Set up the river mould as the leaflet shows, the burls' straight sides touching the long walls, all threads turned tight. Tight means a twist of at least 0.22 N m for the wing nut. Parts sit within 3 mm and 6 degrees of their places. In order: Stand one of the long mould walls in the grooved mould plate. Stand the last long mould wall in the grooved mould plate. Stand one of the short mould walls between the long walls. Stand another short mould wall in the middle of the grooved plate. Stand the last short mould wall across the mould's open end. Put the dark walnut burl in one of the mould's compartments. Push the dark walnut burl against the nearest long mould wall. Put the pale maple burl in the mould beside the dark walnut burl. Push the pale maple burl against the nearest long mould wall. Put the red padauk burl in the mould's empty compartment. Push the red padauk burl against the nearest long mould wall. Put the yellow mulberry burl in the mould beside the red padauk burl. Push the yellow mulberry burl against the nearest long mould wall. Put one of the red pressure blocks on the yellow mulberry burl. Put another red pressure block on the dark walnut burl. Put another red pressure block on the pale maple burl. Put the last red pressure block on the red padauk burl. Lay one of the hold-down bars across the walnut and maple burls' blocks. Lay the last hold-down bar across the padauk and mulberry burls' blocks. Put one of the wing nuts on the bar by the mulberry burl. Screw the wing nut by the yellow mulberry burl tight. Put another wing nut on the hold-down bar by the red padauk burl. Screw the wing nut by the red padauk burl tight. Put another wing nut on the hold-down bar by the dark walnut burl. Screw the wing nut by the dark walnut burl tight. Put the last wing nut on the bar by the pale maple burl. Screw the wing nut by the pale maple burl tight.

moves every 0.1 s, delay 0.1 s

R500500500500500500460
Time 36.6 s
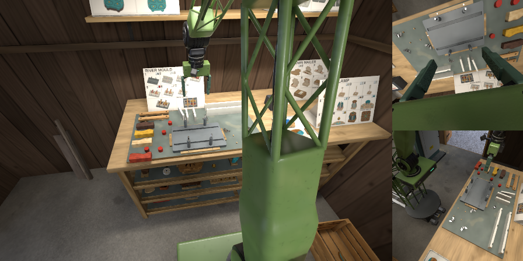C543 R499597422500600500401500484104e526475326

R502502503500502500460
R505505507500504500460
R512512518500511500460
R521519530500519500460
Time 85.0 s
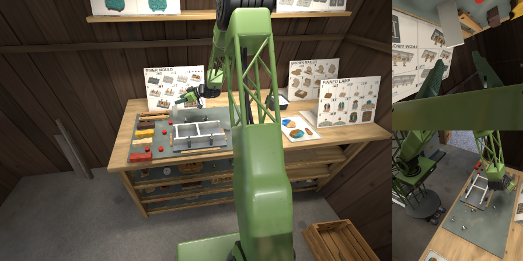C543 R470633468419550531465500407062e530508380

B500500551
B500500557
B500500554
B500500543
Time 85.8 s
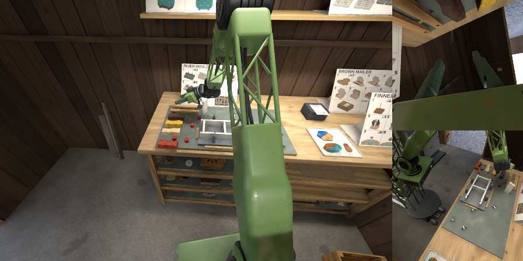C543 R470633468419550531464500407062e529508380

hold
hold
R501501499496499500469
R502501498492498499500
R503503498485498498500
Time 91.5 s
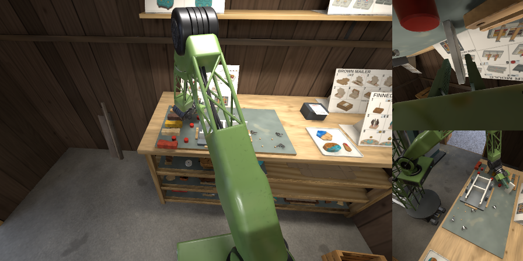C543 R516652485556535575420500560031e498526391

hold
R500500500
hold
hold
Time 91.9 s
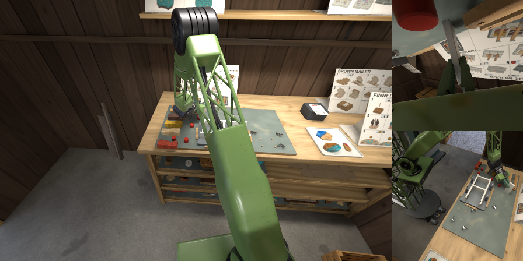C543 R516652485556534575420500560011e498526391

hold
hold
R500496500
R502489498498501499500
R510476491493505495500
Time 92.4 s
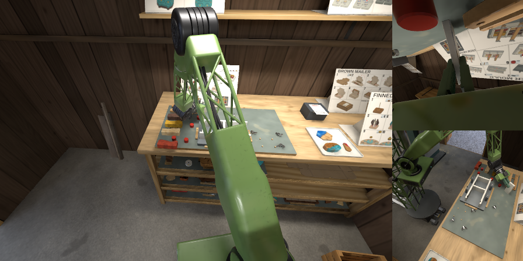C543 R516652485556534575420500560011e498526390

R519465483487510491500
R526466477481513490500
R529474475477514490500
R529481473474513491500
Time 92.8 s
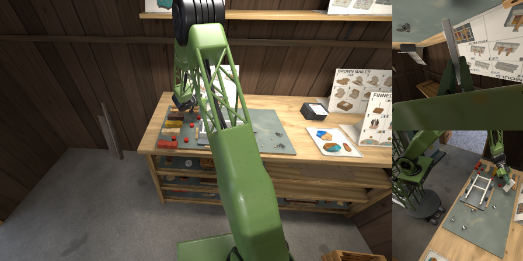C542 R523640479568540562428519567011e501516383

R529490470471513495500
R531497467469513498500
R531502467468511502500
R530503467468510507500
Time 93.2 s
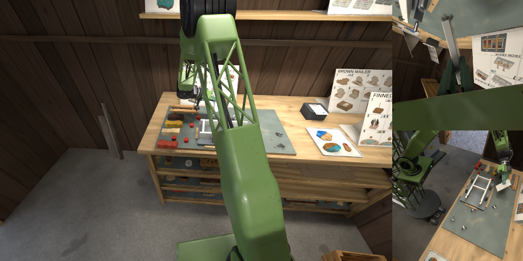C543 R536635466580552529443552564011e507511379

R530503466468508511500
R529505466469506516500
R528504465471504520500
R528504466474501525500
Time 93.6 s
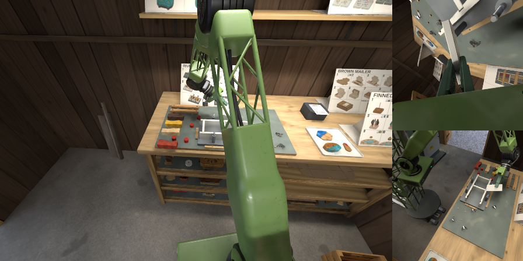C543 R548636452572569492440568541011e519508379

R526504468478499529500
R526503469483498531500
R524503471487496532500
R523502473492494532500
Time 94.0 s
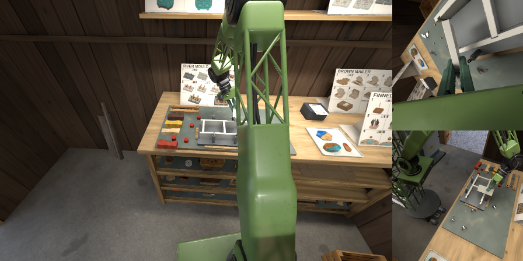C543 R560638438542585468415549520011e537503376

R522501475497493531500
R518503480501494526500
R513506486502496519500
R507513493501498511500
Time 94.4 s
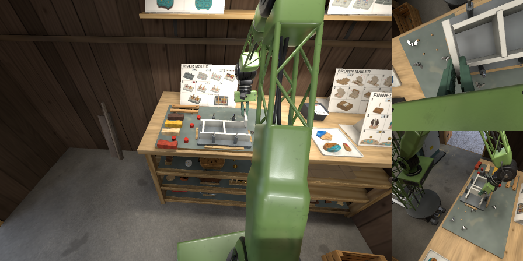C542 R568639428506593465401510509011e555498369

R504520497
R501517499500499501500
hold
hold
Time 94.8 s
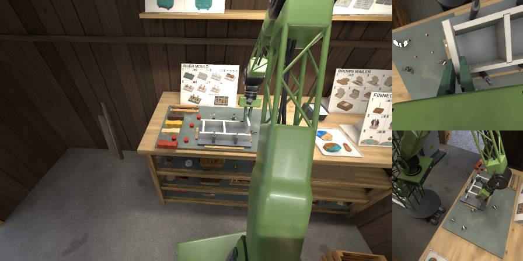C543 R570646426497594465400500507011e560500371

hold
R500504501
R500507500
R501509500
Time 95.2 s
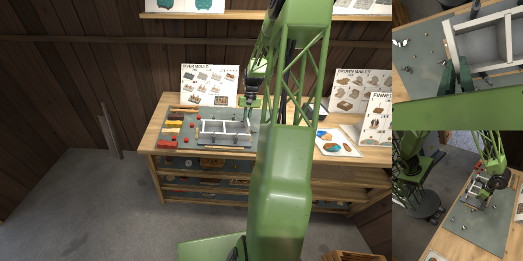C543 R570646426497594466400500507011e560501372

R501509500
R500511500
R500512500
R500512500
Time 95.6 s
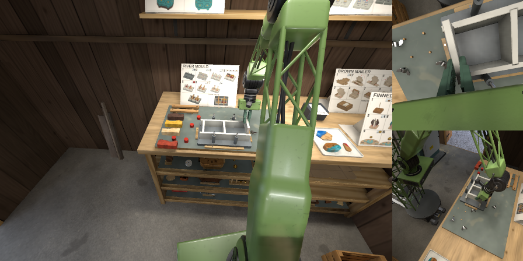C543 R571650426497594465400500507011e560503374

R500512500
R500512500
R500513500
R500512500
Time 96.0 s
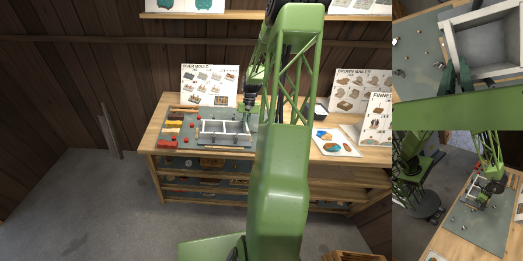C543 R571656426497594465400500507011e561505377

R500510500
R500506500
R500504500
hold
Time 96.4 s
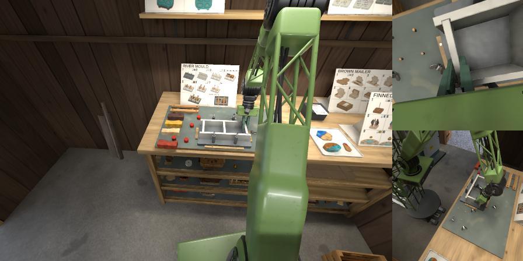C543 R571660426497594465400500507011e561508380

hold
hold
R500500500500500500513
hold
hold
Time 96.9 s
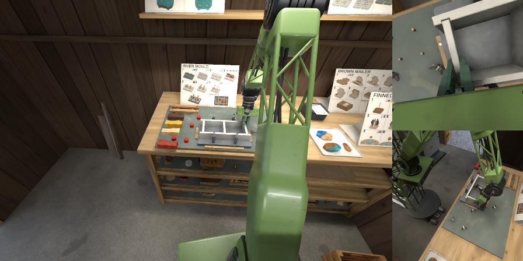C543 R571661426497594466400500507011e561508380

hold
R500497500
R500493500
R498482501
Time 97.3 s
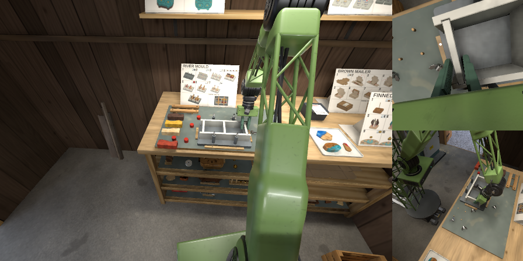C543 R571660426497594466400500507024e561508380

R495467502501498500500
R484457506502493501538
R467456512503487503500
R453466519504481504500
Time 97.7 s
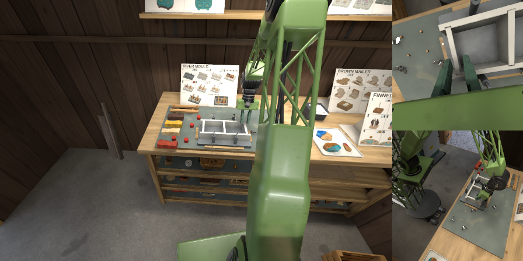C542 R567648427498594467400499502024e558501372

R446479521505477505500
R443491522505476505500
R442498523506476505500
R441500523506475505500
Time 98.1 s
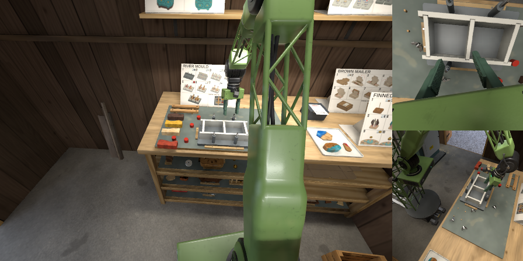C543 R545637436502596474405493470062e544497368

R441501523505475505500
R441501523505475504500
R442501523505475504500
R441500523505475504500
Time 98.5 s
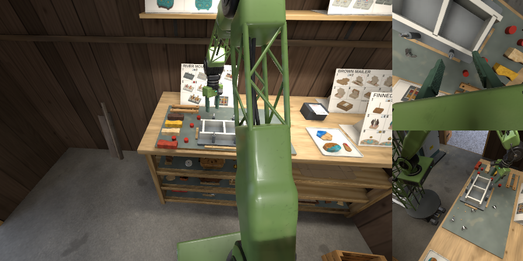C543 R520637446504598482423491437062e529499370

R441500523505476505500
R441502523505476504500
R441506523506475504500
R441514523506475504500
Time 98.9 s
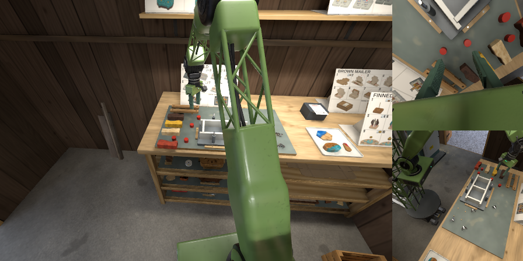C543 R495637455503599490452493413062e515504373

R443525522505475503500
R450534520504479503500
R464538514503485502500
R481532508503492502500
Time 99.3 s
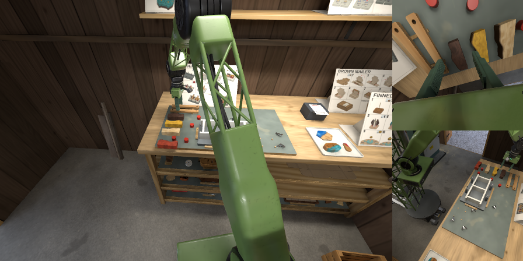C543 R471647465501600498486498401062e502513380

R492521503502497501500
R499509500
hold
R501501500
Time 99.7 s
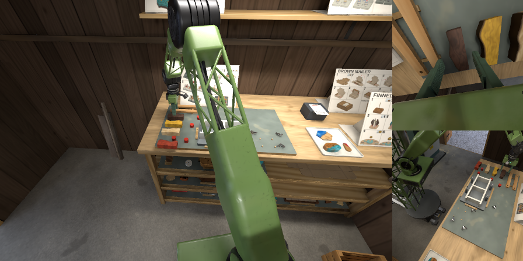C543 R465656467500600500493500400062e497519384

hold
hold
R500508500
R500515500
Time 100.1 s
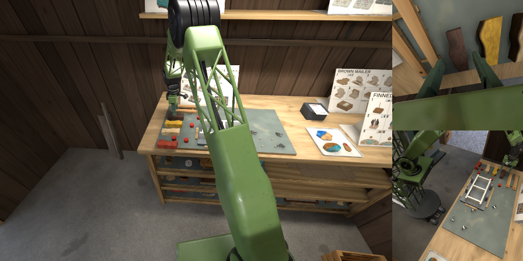C543 R465657467500600500493500400062e497519384

R500521501
R500521501
R500514501
R500505500500500500460
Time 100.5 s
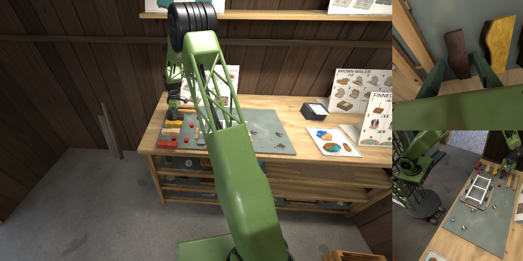C543 R465665467500600500493500400062e496523387

R501500499500500500460
R500500500500500500460
R500500500500500500460
R500500500500500500490
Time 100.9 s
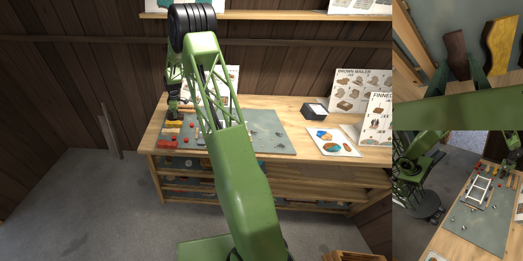C543 R465666467500600500493500400041e496524388

R500500500500500500490
R500499500500500500490
R500495500
R501489499500502500500
R505476497500508500500
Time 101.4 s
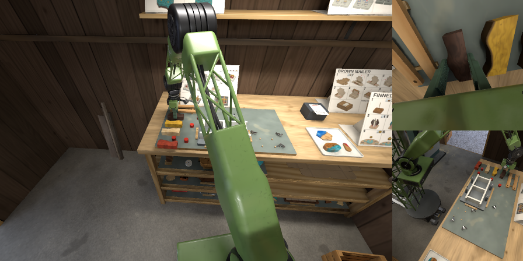C543 R465665467500600500493500400040e496523387

R511463494500516500500
R519454489500527500500
R525453485499536500500
R528458482499541500500
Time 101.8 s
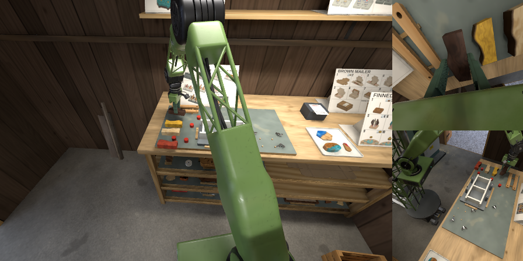C543 R470651464500600501469500405040e501514380

R528465482500543500500
R529479482500544500500
R529491483499543500500
R528498483499543500500
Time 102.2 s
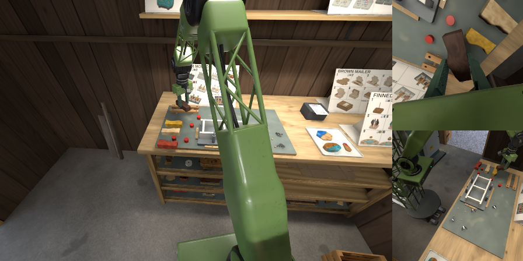C542 R482636457500600501419500441040e510502370

R529499482499543500500
R530499482500543500500
R529500483500543500500
R528500482499544499500
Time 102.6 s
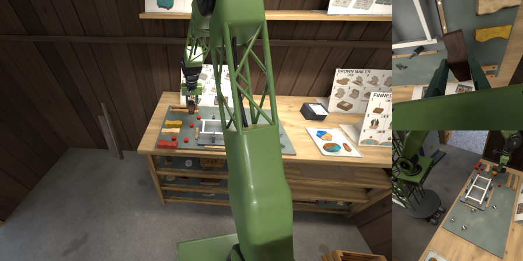C543 R495636449499600500400499502040e517497364

R528499482499544500500
R528500483500543500500
R529500482500543500500
R529500482500543499500
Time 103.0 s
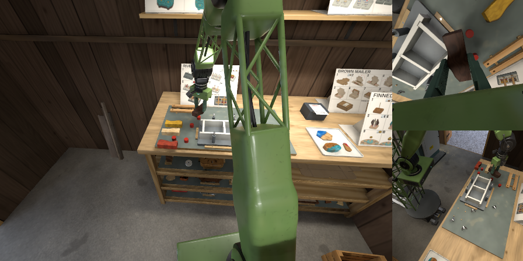C543 R507636441499600500422500562040e524493360

R529500483499543500500
R528500483500542500500
R526502484500540500500
R520512487499530499500
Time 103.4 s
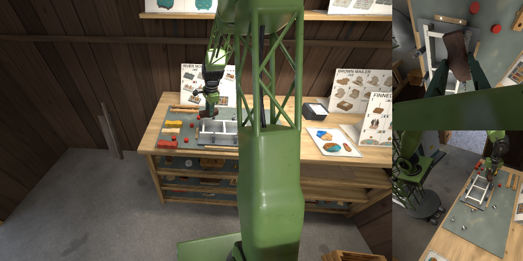C543 R519636434499600500475500597040e530489355

R513522492499519499500
R506523497500510500500
R502518499
R500509500
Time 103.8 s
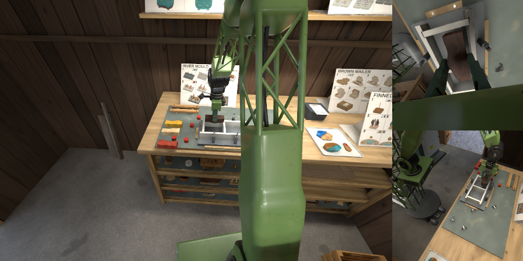C543 R525644430500600500507500600040e533490358

hold
hold
hold
R500504500500500499500
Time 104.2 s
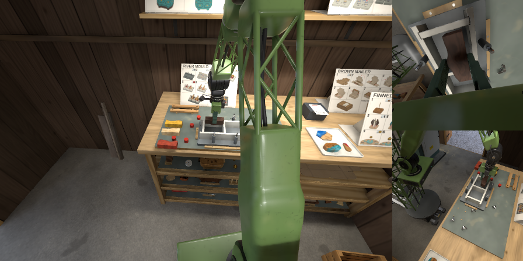C543 R525646430500600500507500600040e533491359

R499507499
R499509499500500499500
R500509499
R500510500
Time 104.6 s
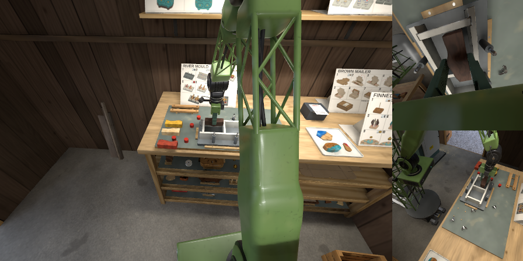C543 R525648430501600500507500600040e532492361

R500511500
R500512500
R500513500
R500513500
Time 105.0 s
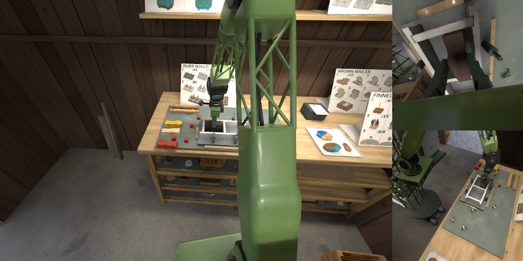C543 R525653430501600500507500600040e532495364

R500512500
R500511501
R500510500
R500508500
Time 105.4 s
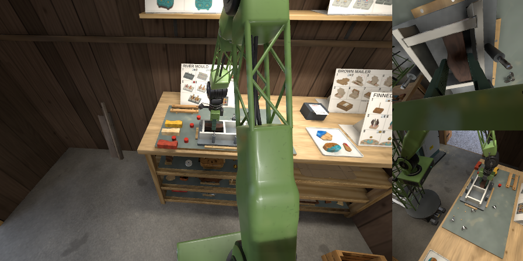C543 R525659430501600500507500600040e531498368

R500504500
hold
hold
R500501500500500500510
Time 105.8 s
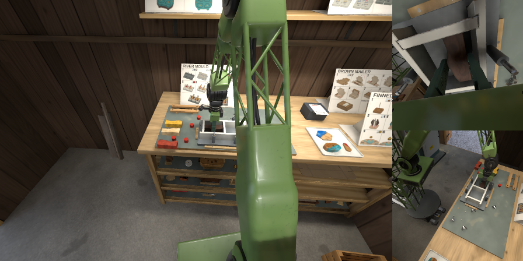C543 R525661430501600500507500600040e531499370

R500501500500500500506
hold
hold
R500494500
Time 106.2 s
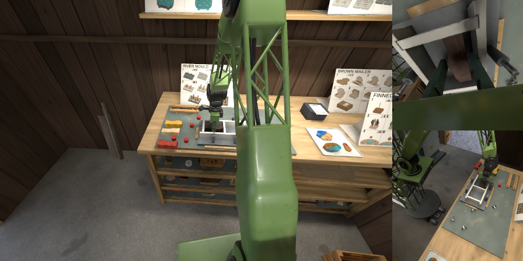C543 R525661430501600500507500600047e531499370

R500484500
R500483494
R499491485
R498498479500500501466
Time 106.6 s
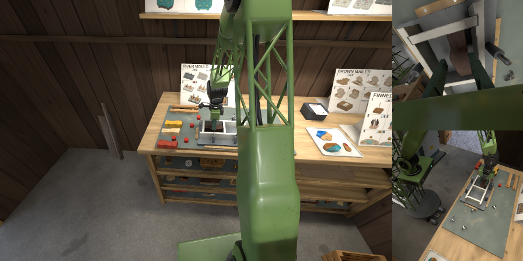C543 R525656428501600500507500600047e532496366

R499500476
R500500481
R499500491
hold
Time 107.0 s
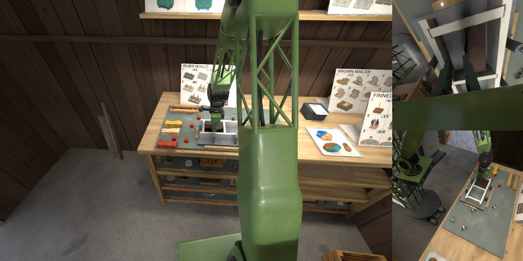C543 R525656420500600500507500600015e532493362

hold
hold
hold
R500507500
R500514500
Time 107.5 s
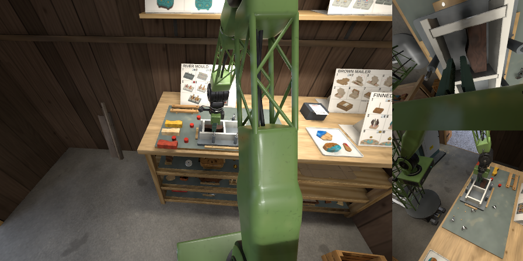C543 R525656420500600500507500600013e531493361

R500515501
R500511500
R500506501
R500502504
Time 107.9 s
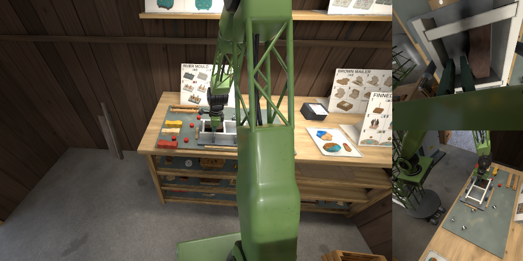C543 R525661420500600500507500600013e531496366

R501500506
R501500508
R500500509
R500500508
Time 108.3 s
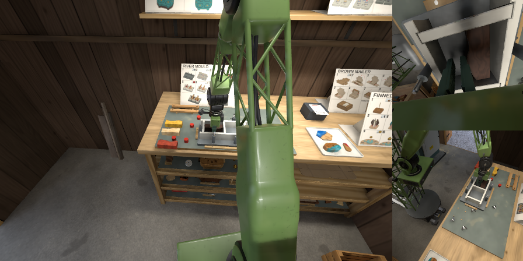C543 R525662422500600500507500600013e531497367

R501500505
R501500503
hold
hold
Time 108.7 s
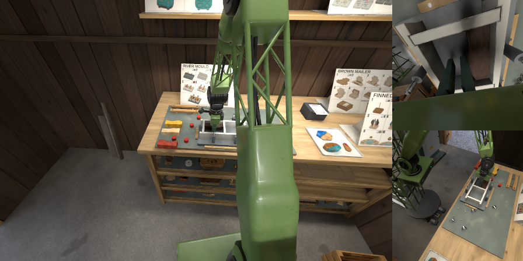C543 R525662424500600500507500600012e531498368

hold
R500500499
R500499499
R500491499
R499482500500500500539
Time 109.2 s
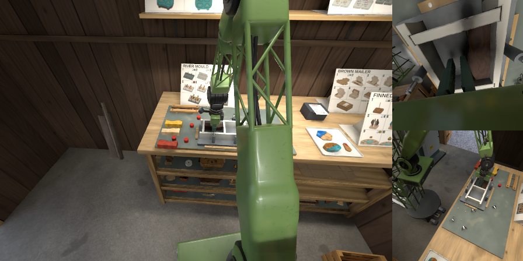C543 R525661424500600500507500600013e531497368

R494474500
R485474501
R469483502
R454494503
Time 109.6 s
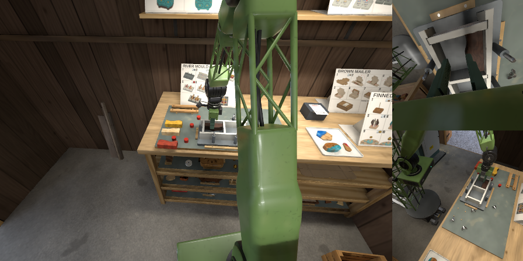C543 R520651425500600500507500600041e530493361

R443501504
R440501504
R439500504
R440500503
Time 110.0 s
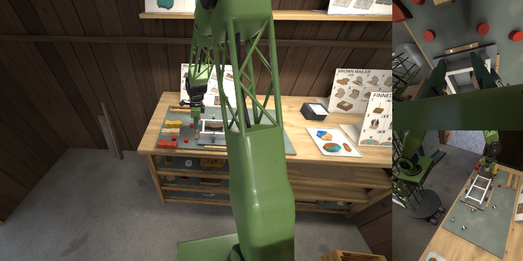C543 R496651426500600500507500600052e517494360

R440500504
R440500504
R441500504
R444500504
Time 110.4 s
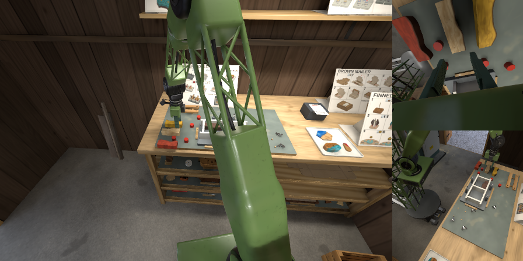C543 R470651428501600500507500600052e502498360

R457504503
R472507502
R487514501
R495519501
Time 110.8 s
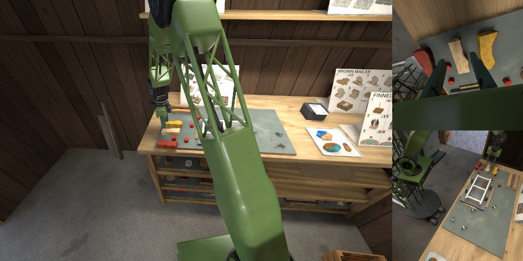C543 R454653429500600500507500600052e491502361

R500514500
hold
hold
R500501500
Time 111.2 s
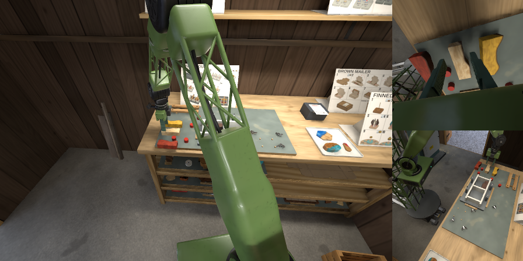C543 R454657429500600500507500600052e489505364

hold
hold
R500507500
R499515500
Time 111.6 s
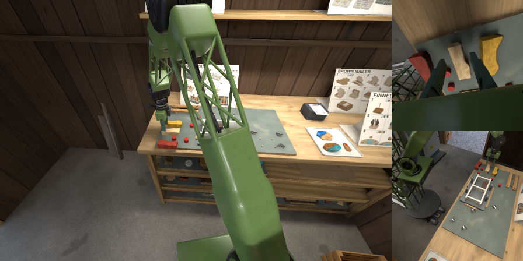C543 R454658429500600500507500600052e489505364

R499521500
R500520499
R500513499
R500505500500500500460
